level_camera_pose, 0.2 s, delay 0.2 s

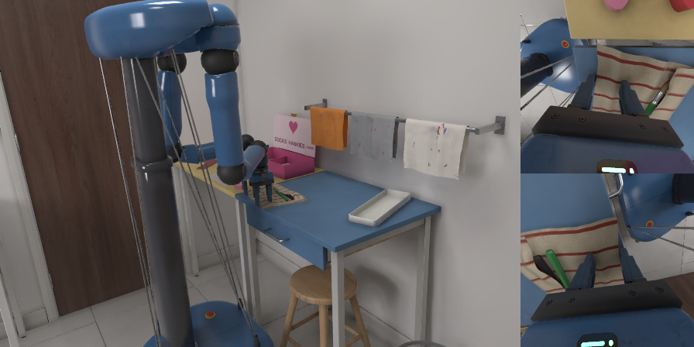R -31 623 1683, 3 100 2, -93 4 -36, 46. L -83 620 1806, 3 100 1, 93 -3 37, 46. Base. Camera 1431, -2 29 96, 100 7 0
R492656671503600502407504464046 L479655702503600501593497537046 B500500500

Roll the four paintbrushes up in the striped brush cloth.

R492657671 L479656702
